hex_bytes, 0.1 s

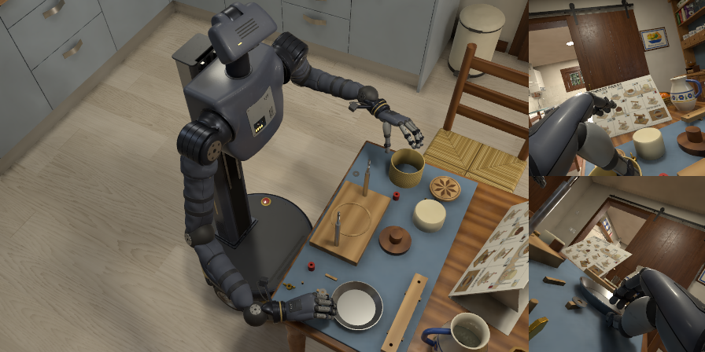R 78 1496 633, 76 65 7, 64 -76 6, 12, tips 15 33 124, 21 61 126, 4 61 126, -12 61 122, -28 64 109. L 348 1349 1117, 19 65 -74, -62 66 42, 96, tips 15 12 123, 21 -106 124, 4 -106 125, -13 -107 122, -28 -104 102. Base. Camera 2295, -6 79 60, 100 8 0

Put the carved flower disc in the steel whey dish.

7FF802825800800800DFA800800800800800800800800800800800800800800800800800800800800800000800800800800800800800800800800800800800800800800800800
